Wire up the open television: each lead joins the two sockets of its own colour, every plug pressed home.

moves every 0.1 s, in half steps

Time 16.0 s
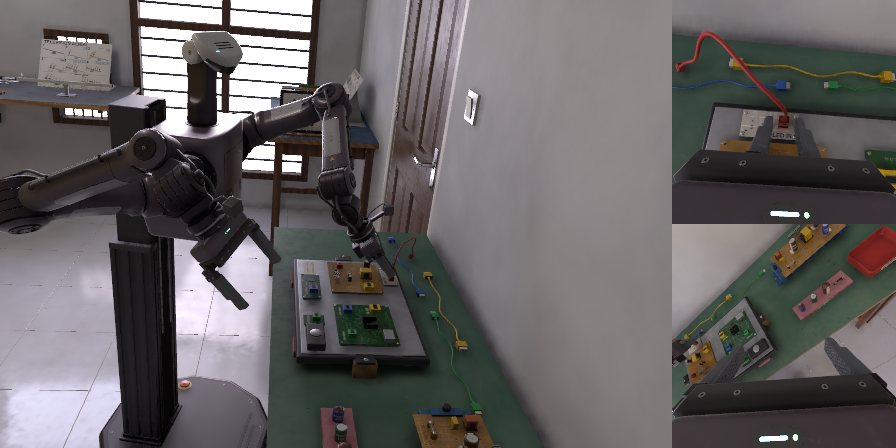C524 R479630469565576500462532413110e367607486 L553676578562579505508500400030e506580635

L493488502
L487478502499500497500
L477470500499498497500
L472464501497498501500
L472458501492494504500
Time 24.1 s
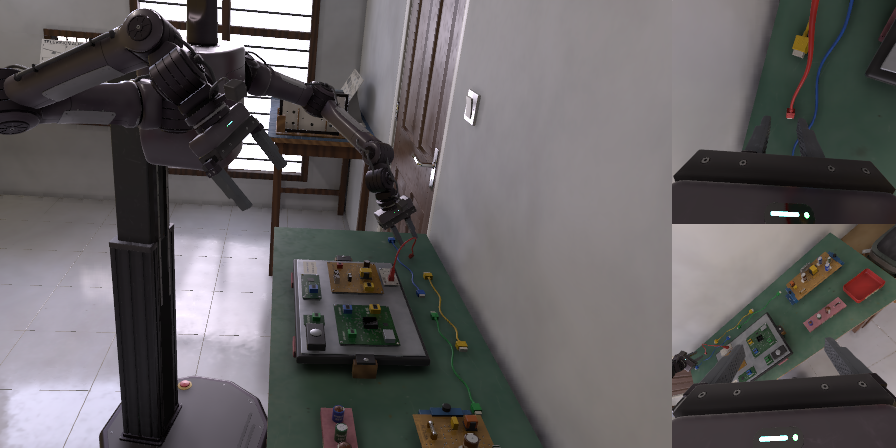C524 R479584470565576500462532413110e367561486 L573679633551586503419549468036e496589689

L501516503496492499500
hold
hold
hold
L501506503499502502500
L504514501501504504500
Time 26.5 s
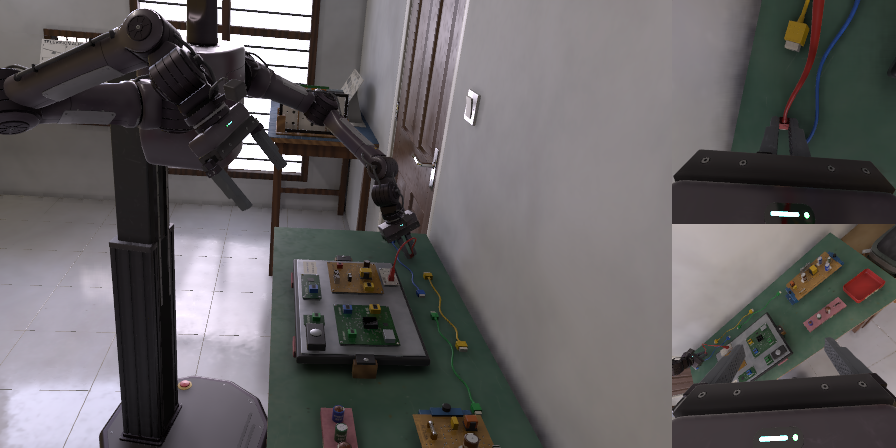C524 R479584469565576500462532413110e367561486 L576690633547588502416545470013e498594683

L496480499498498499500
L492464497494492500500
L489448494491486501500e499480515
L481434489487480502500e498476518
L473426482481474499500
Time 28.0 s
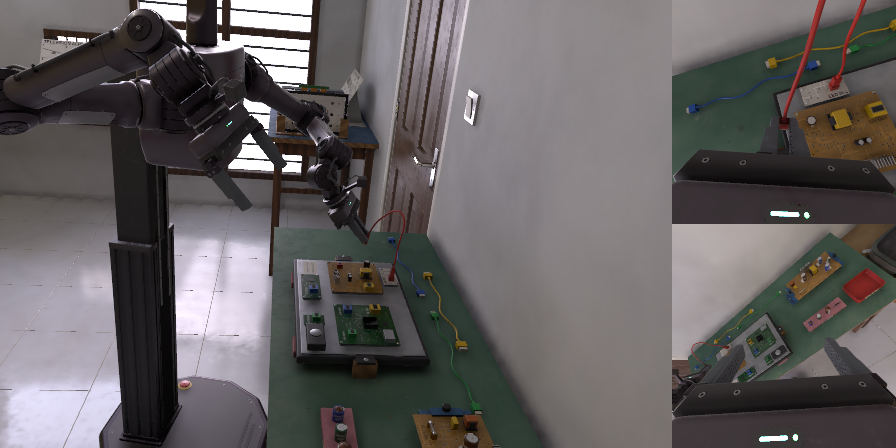C524 R479584469565576500462532413110e367561486 L535666602564577499480516403013e492604683

L426504447477464477500
L434506455479468475500
L447508466482476479500
L460510475487482484500
L478510485491488490500
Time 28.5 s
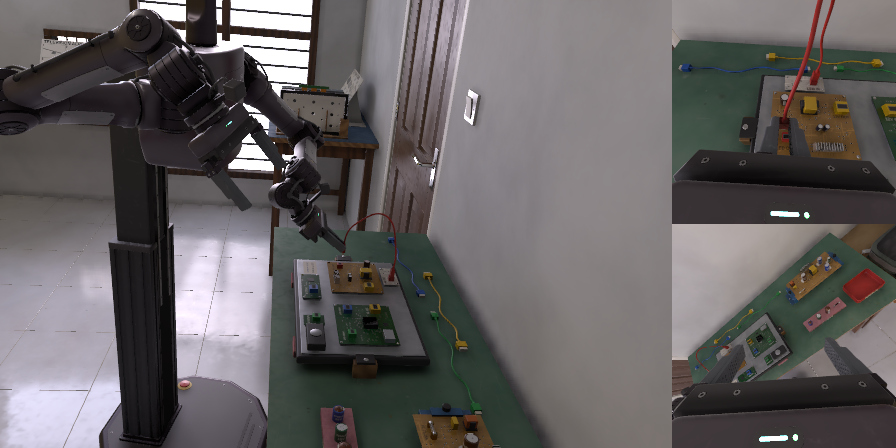C524 R479584469565576500462532413110e368561486 L521668592576564505505502400013e489616671

L486510491496494494500
L494504498
hold
hold
hold
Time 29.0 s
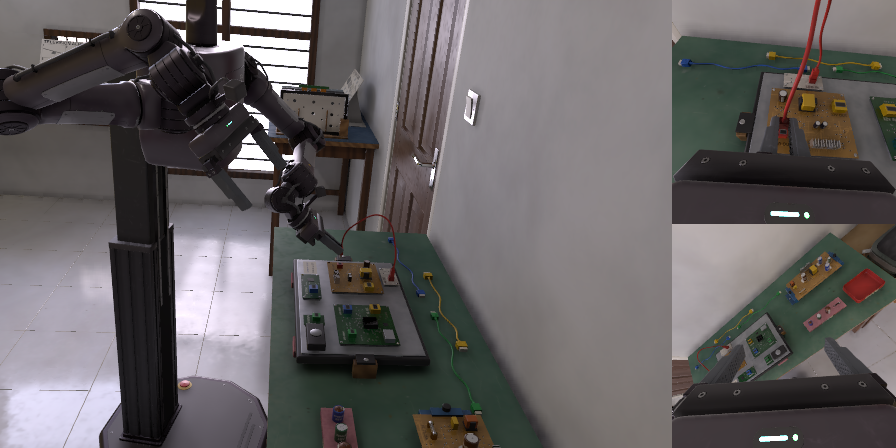C524 R479584469565576500462532413110e368561486 L520669591578563506507500400013e490617668

L499500502498500499500
L497504501
L498508499
L500510500500498500500
L499510502e509492493
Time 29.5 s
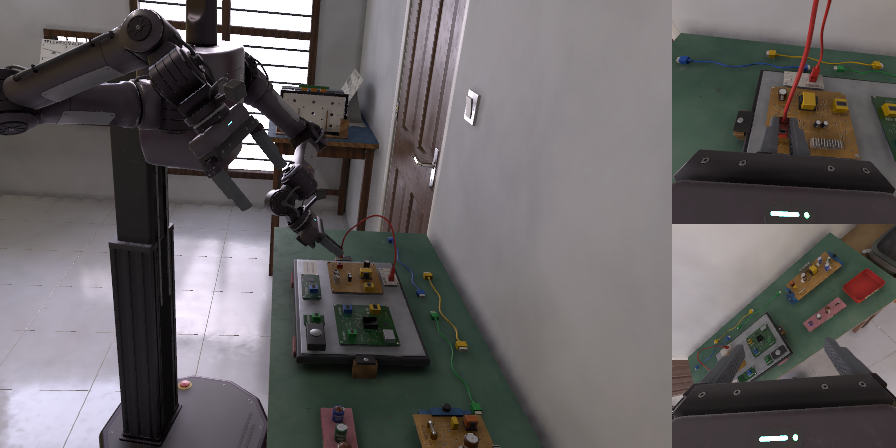C524 R479584469565576500462532413110e368561486 L520671590578562506508499400013e491616667

L497512501e513488494
L499510502
L499510502
L499510502
L499510502e510490495
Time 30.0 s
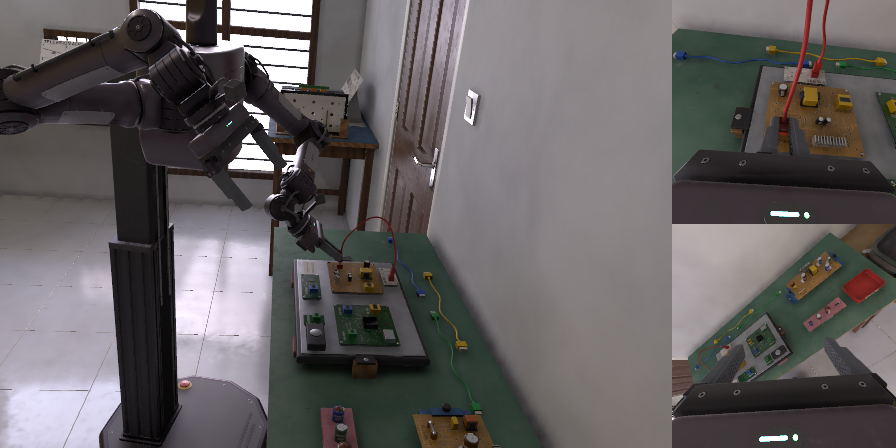C524 R479584469565576500462532413110e367561486 L520674590578562506508499400013e493614666

L499510502e512488496
L499514504e510490495
L499518504e508492495
L499520502e508494495
L499524502
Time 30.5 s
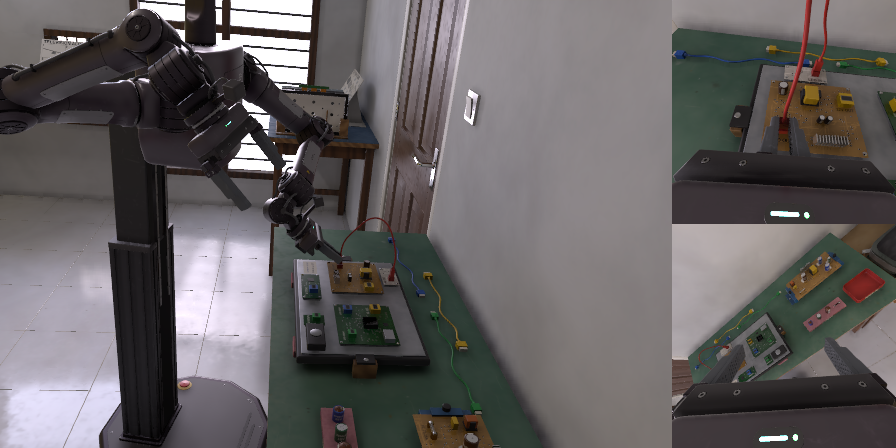C524 R478584469565576500462532413110e368561486 L520676590579561506509499400013e496611665

L499522502
L497522503
hold
hold
hold
L499510502499500504500
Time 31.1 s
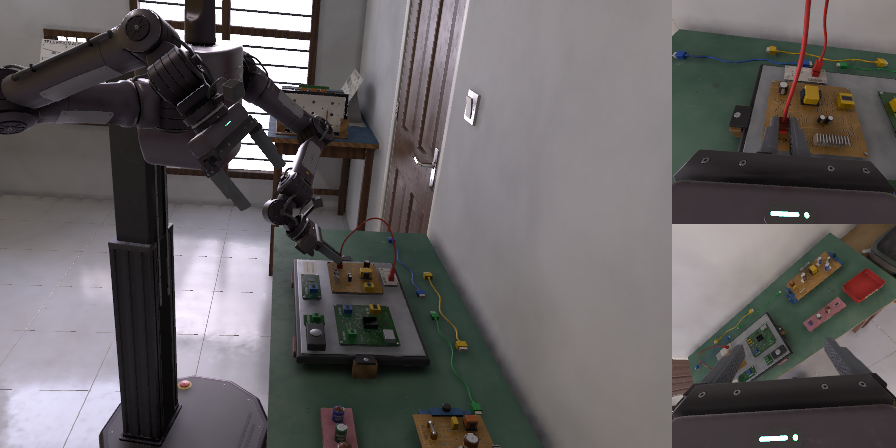C524 R478584469565576500462532413110e368561486 L520676590580560507509499400013e496611664

L497502501500500500500
L497498501
L497496501
hold
hold
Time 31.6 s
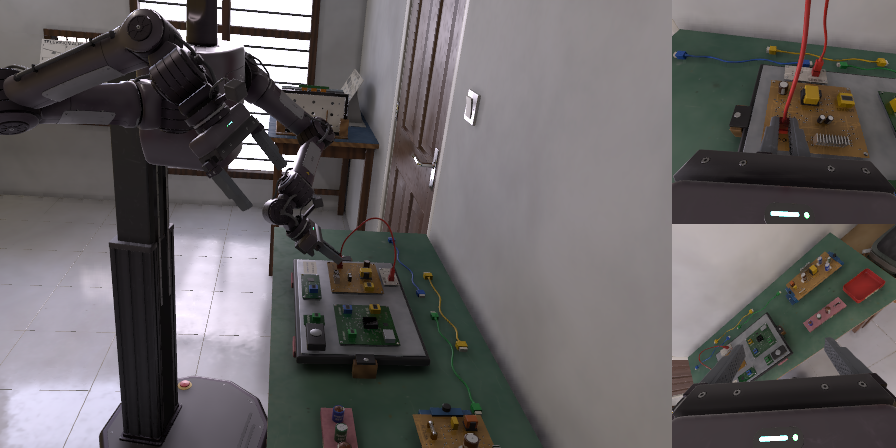C524 R479584469565576500462532413110e367561486 L520676590579560507509500400013e496611664

hold
hold
L497498501
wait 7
L499498502500500500517
hold
hold
hold
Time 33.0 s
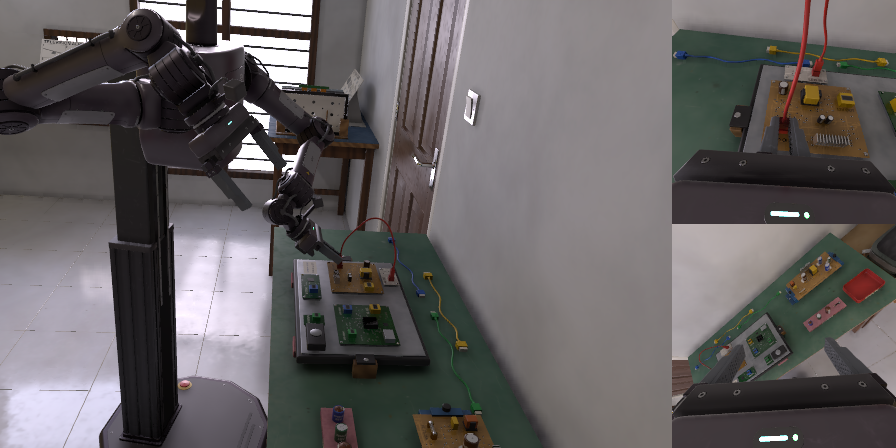C524 R479584469565576500462532413110e367561486 L520676590579560507509500400013e496611664

hold
L497500503
hold
hold
hold
L496496501
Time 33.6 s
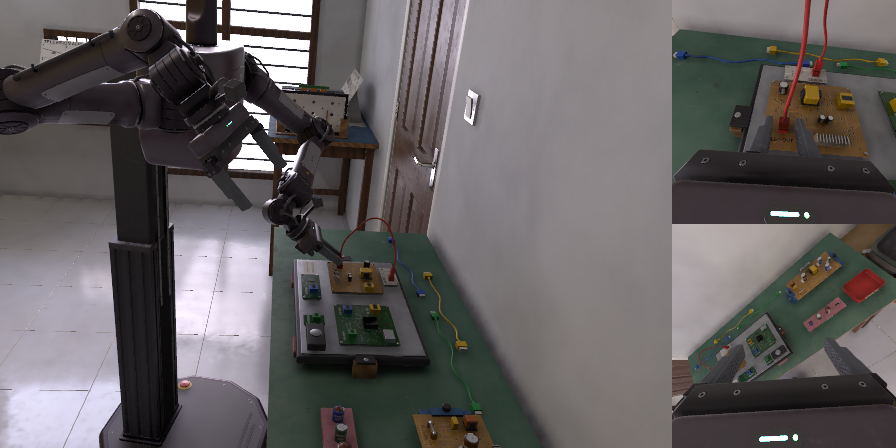C524 R479584469565576500462532413110e367561486 L520676590579560507509500400030e496611664

L489490500
L478482501498500499500
L468474501
L464462500499500502500
L463450497498500506500
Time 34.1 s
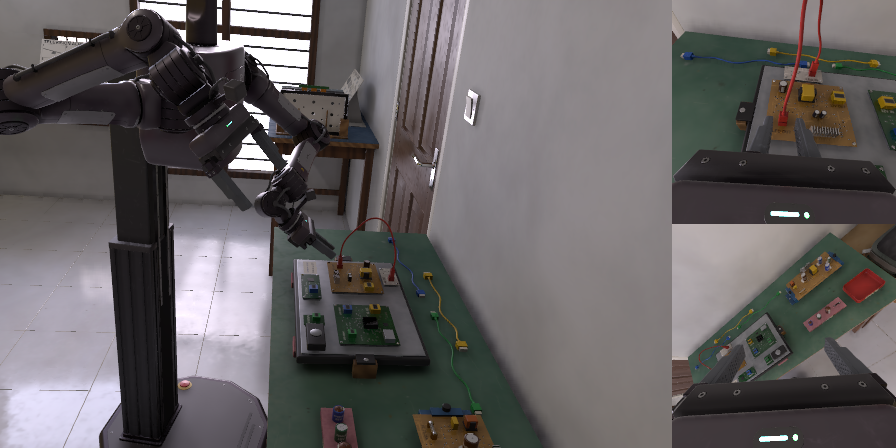C524 R479584469565576500462532413110e367561486 L515671590579560506509499400030e492615667

L472438496498500510500
L487428495496502516500
L506420496495502519500
L523414496494502523500
L537418498491500524500
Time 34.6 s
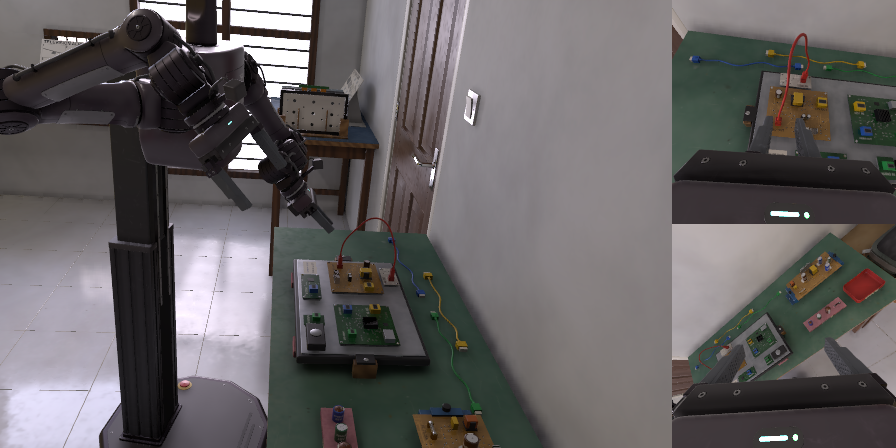C524 R479584469565576500462532413110e367561486 L512652588570572504508497400030e474627673

L548424503488498521500e416560444
L550436503486498514500e437544432
L545450506486498510500e461528439
L536466507487498506500
L523478508489498500500
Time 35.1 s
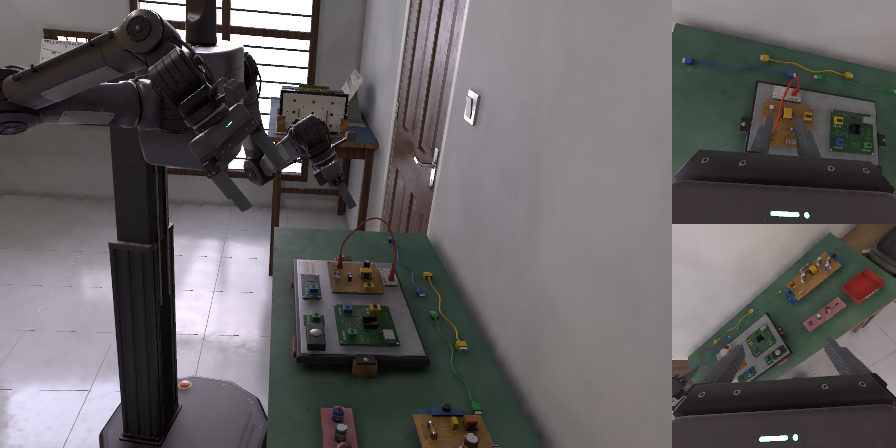C524 R479584469565576500462532413110e368561486 L524635589557582495511487401030e457638658

L512488507492498499500
L503494503496498499500
hold
hold
hold
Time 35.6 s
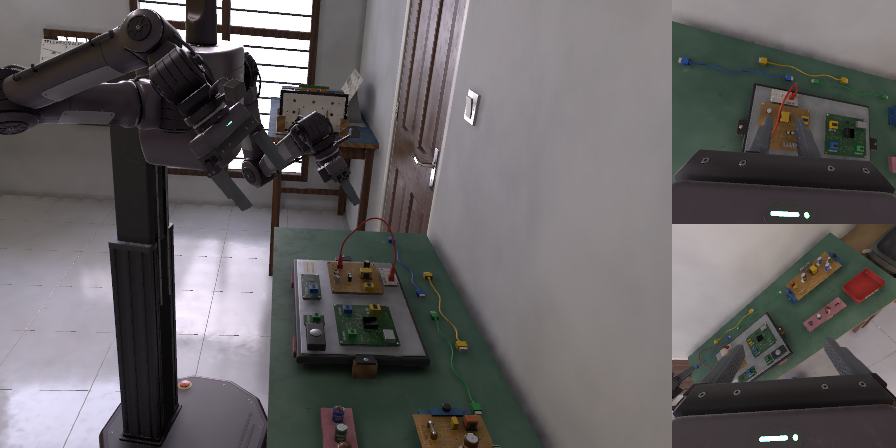C524 R479584469565576500462532413110e368561486 L526633589557582493512483402030e457638657

B500501504
B500505514
B501510527
B501516540
L501500509 B501520552
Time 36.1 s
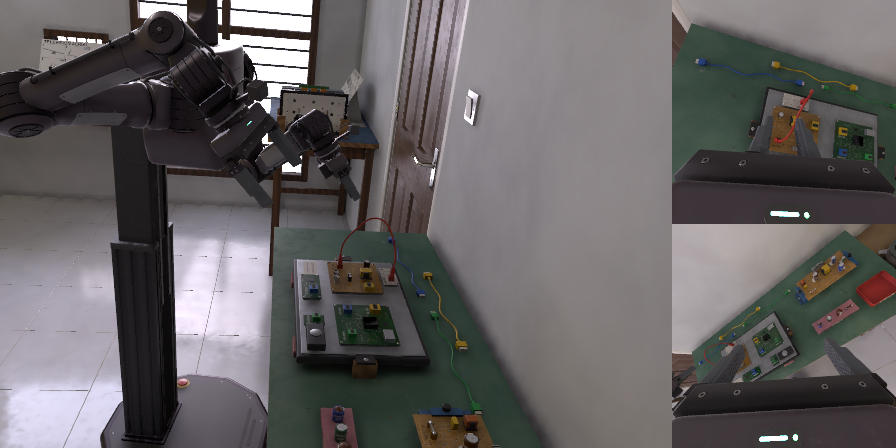C524 R488584478564576505469532411110e376561486 L527633601557582497519483403030e452638664

B501523561
B502525568
B501527572
B501528573
B501527572
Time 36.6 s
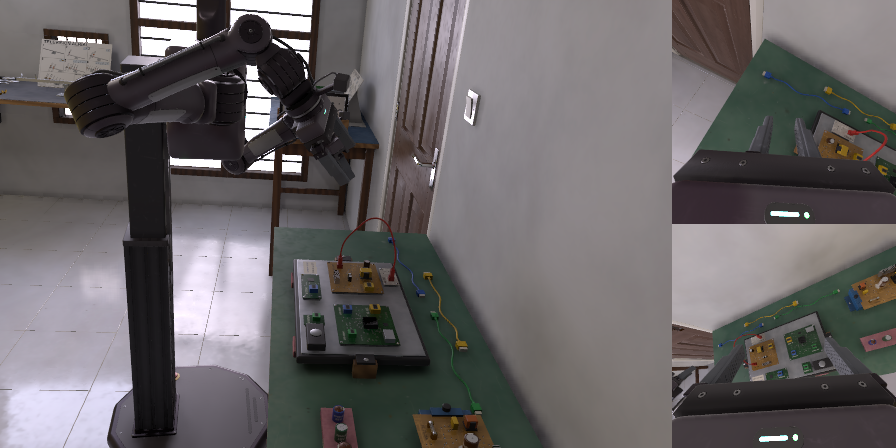C524 R517584515561576521493532406110e406561494 L522634644556582512544483412030e434638685

B501525568
B500523562
B501520553
B501516543
B501511530
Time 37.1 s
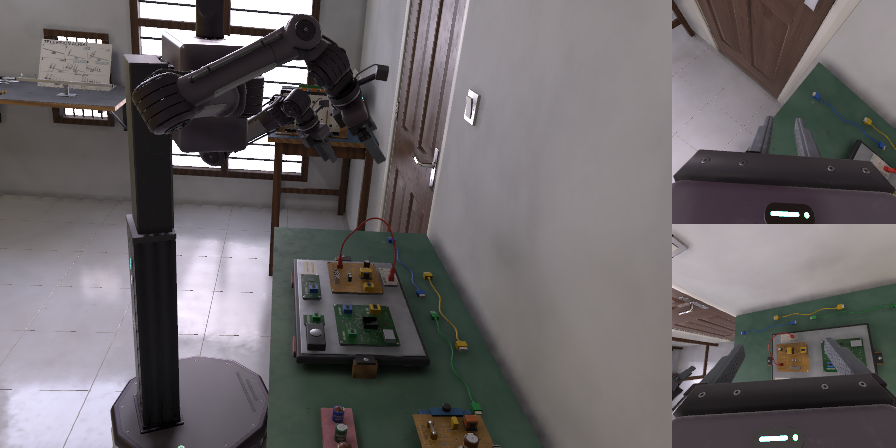C524 R532583552555576534514532406110e429561507 L509633679552582524562483423030e414638699

B500506516
hold
hold
hold
hold
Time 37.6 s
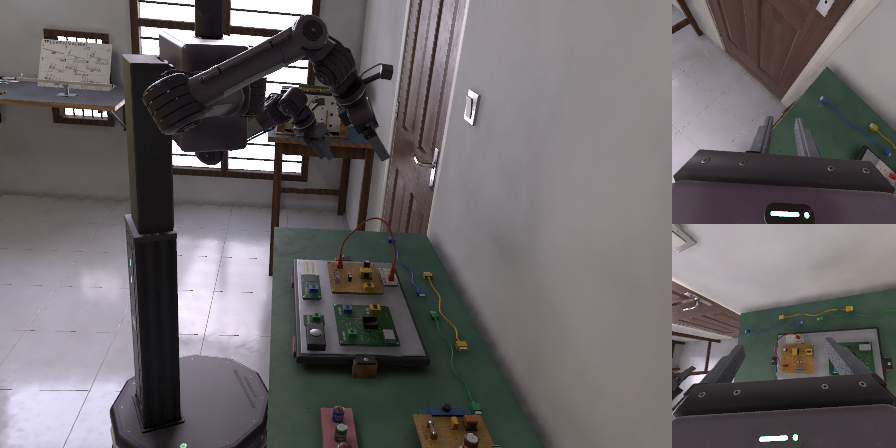C524 R533584556554576536516532407110e432561508 L507633682552582525564483425030e411638701

hold
hold
hold
hold
hold
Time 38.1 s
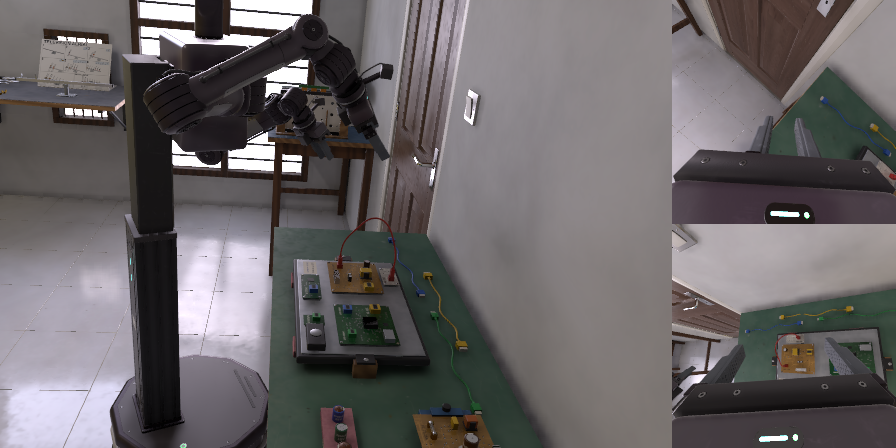C524 R533584556554576536516532407110e432561508 L507633683552582525564483425030e411638700

R503506497501502503460
R513516494502506507460
R524530487500510513460
R532544482498516516500
R542560477497522520500e548456496
